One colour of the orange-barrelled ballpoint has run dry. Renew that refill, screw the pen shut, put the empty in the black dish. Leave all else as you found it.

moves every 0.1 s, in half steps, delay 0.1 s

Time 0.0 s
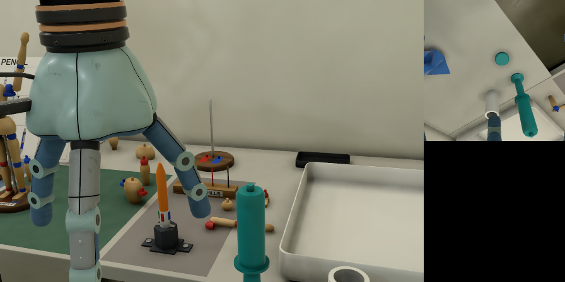C519 R480546329500600500498500600142t500418647i571541647m429541647e397458322

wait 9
Rt500501500i499500500m501500500
Rt500512500i490494500m510494500
R500500500500502500500
Rt500511499i491495499m509495499
Rt500507499i491495499m509495499
Rt500506500i490495500m510495500
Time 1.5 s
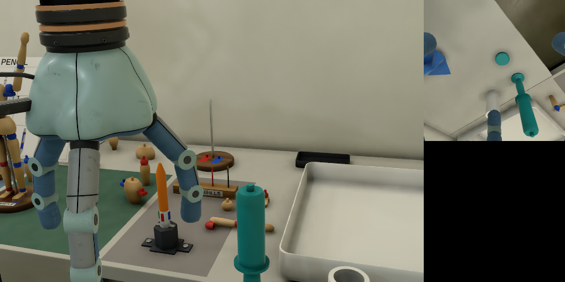C519 R480546329500600500499500600123t500430647i561535647m439535647e397458322

Rt500505500i490494500m510494500
Rt500506500i489494500m511494500
Rt500507500i490494500m510494500
Rt500508500i490494500m510494500 B501500503
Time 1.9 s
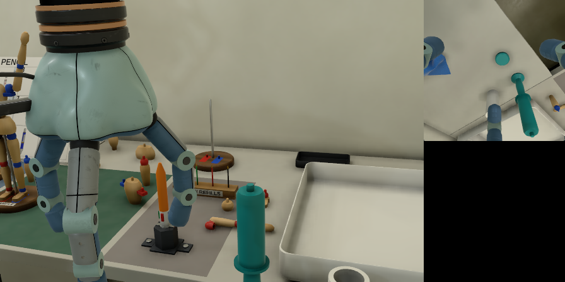C519 R480546329500600500499500600101t500438647i549528647m451528647e397458322

Rt500508500i490494500m510494500 B504502511
Rt500508500i490494500m510494500 B507504521
Rt500509500i490494500m510494500 B511505531
Rt500510500i490494500m510494500 B514506541
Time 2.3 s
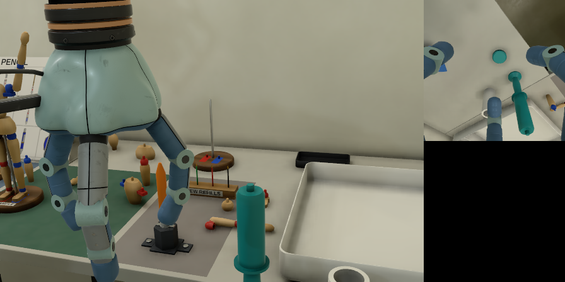C519 R481546333500600500495500600076t500447646i537522647m463522647e399458324

Rt500512500i490494500m510494500 B517508550
Rt500512500i489494500m511494500 B520509557
Rt500512500i496497500m504497500 B522511564
Rt500512500i495497500m505497500 B524512570
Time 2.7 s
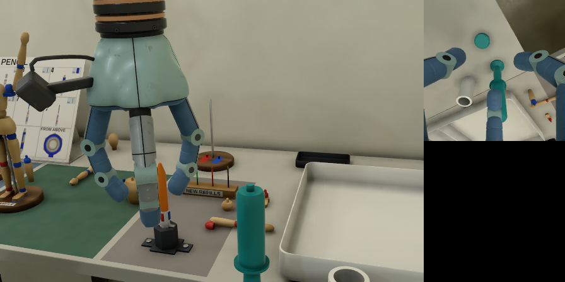C519 R486546353500600500479500598046t500463647i524514647m476514647e407458332

Rt500512500 B525513575
Rt500503498i492495497m508495497 B526513577
Rt500499500i499499500m501499500 B527514580
Rt500505499i494497498m506497498 B528514581
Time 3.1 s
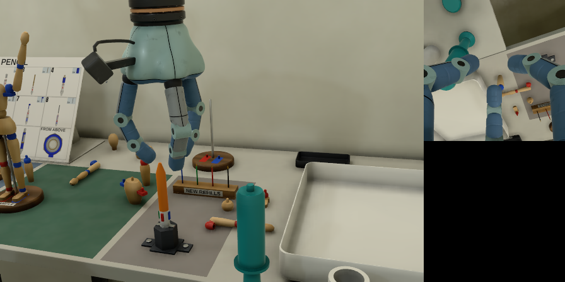C519 R487546382500600500457500590030t500473646i519511646m481511646e415458344

Rt500514496i487493494m513493494 B527514580
Rt500522491i477487486m523487486 B526514579
Rt500498501i506503502m494503502 B525513576
Ri513508506 B524512571
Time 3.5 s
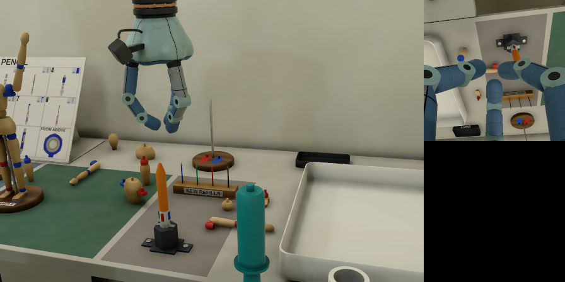C519 R480546412500600500437500577000t500489640i506502639m494502639e420458357

Rt500488506 B522511565
Rm493505503 B520510559
B518508551
B515506542
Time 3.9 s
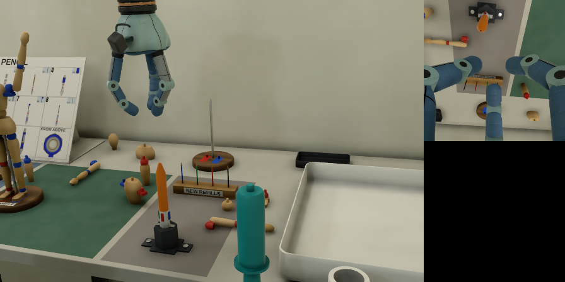C519 R472546432500600500424500565030t500476647i520512646m480511646e422458366

B512505534
B508504523
B504502513
hold
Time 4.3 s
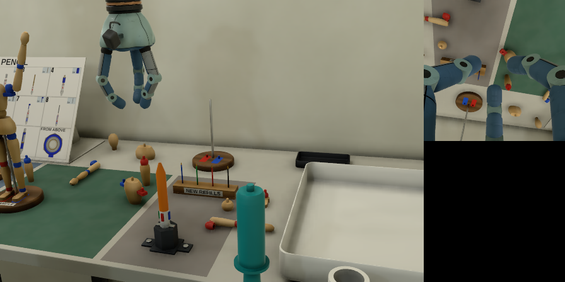C519 R464546444500600500418500557031t500476647i520512646m479512647e422458373

hold
hold
hold
R505502493500512500500
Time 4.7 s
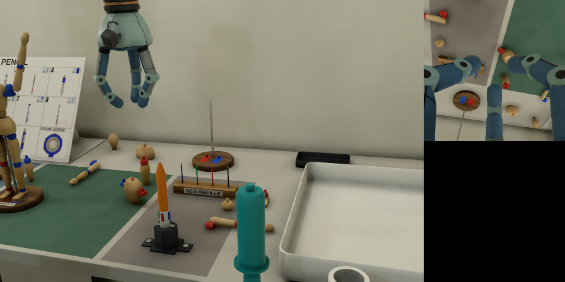C519 R464546444500600500417500556031t500476647i520512646m479512647e422458373

R509504485500528500500
R510508481500550500500
R512512483500568500500
R510514484500582500500
